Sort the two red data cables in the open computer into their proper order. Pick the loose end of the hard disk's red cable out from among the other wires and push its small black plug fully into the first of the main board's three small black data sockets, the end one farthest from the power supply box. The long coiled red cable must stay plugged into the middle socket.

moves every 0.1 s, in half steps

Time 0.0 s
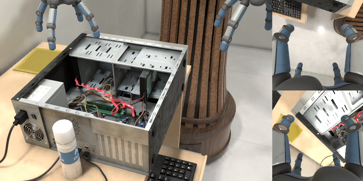C537 R437622503500600500472500404195t500390679i609500679m500609679r391500679e441557608 L580610462495600499437498577195t500610679i610500679m500390679r390500679e545548559

R503498502 L502500501t500499500i499500500m500501500r501500500
R505500496504508498500t500506500i494500500m500494500r506500500 L486504501497510501500t500494500i494500500m500506500r506500500
R508500486509522494500t500512500i489500500m500489500r511500500 L460508497494524499500t500488500i488500500m500512500r512500500
R510502480512532491500t500511500i489500500m500489500r511500500 L441512492490534496500t500489500i488500500m500512500r512500500
R508502479512534491500t500508500i489500500m500489500r511500500 L437514492489536498500t500492500i489500500m500511500r511500500
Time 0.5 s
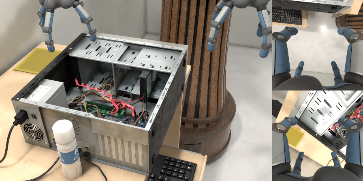C537 R438623500506600507456509411176t500402679i598500679m500598679r402500679e441556602 L570612460496600495452503588174t500597679i597500679m500403679r403500679e546550564

R508502479512534491500t500505500i489500500m500489500r511500500 L439516493491536499500t500495500i489500500m500511500r511500500
R510500480512534491500t500505500i489500500m500489500r511500500 L439514493490536501500t500495500i489500500m500511500r511500500
R512502481512532491500t500506500i489500500m500489500r511500500 L440514494488536500500t500494500i489500500m500511500r511500500
R510502483512532491500t500507500i489500500m500489500r511500500 L440512494489536498500t500492500i489500500m500511500r511500500
R509502482512532491500t500508500i489500500m500489500r511500500 L440514494489536498500t500492500i489500500m500511500r511500500e506506509
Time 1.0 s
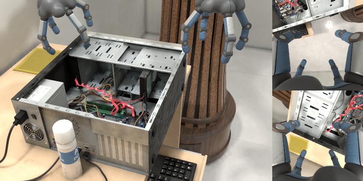C537 R441624495518597516432524431148t500412679i580500679m500580679r420500679e443552589 L553617457496599488485512598147t500587679i580500679m500420679r420500679e549554570

R508502479512534491500t500508500i489500500m500489500r511500500 L439514493490536501500t500491500i488500500m500512500r512500500e504504505
R508502479512534491500t500509500i489500500m500489500r511500500 L439514493490536501500t500491500i488500500m500512500r512500500e507506504
R509502482512532491500t500509500i489500500m500489500r511500500 L440512491489536498500t500491500i488500500m500512500r512500500
R509500482512532491500t500509500i488500500m500488500r512500500 L439512493489536498500t500491500i488500500m500512500r512500500
R509502482511534490500t500509500i488500500m500488500r512500500 L440514494488534500500t500491500i488500500m500512500r512500500
